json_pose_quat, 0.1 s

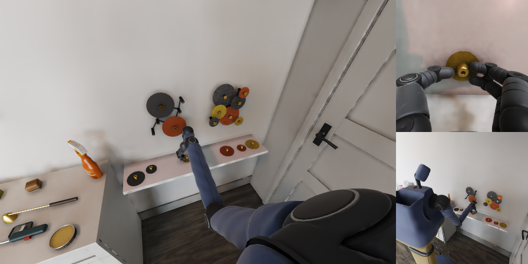R 865 -370 17, 9 2 -100, 18 98 3, 31, tips 0 -27 159, 15 26 160, -15 26 160. Base. Head -30 38. Camera 133 -48 885, 68 -39 -62, -50 -87 0
{"arm": {"position": [0.865, -0.370, 0.017], "rotation": [0.042, 0.092, 0.995, 0.013], "gripper": 0.031, "thumb": [0.000, -0.027, 0.159], "index": [0.015, 0.026, 0.160], "middle": [-0.015, 0.026, 0.160]}, "base": [0.000, 0.000, 0.000], "head": [-0.519, 0.658]}

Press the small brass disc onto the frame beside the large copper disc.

{"arm": {"position": [0.864, -0.370, 0.008], "rotation": [0.041, 0.092, 0.995, 0.014]}}
